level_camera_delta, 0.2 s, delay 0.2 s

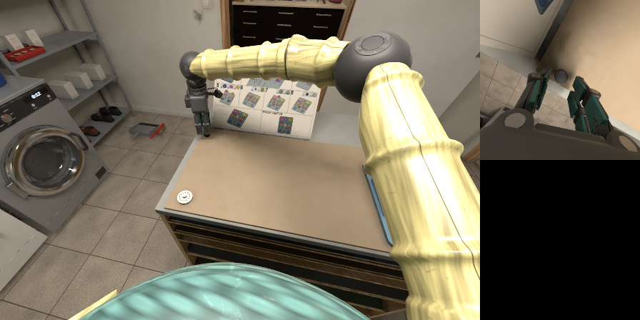R -145 484 644, 0 100 0, 8 0 -100, 43. Camera 541, 0 73 69, 100 0 0

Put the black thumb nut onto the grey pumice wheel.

R509525499500499500500
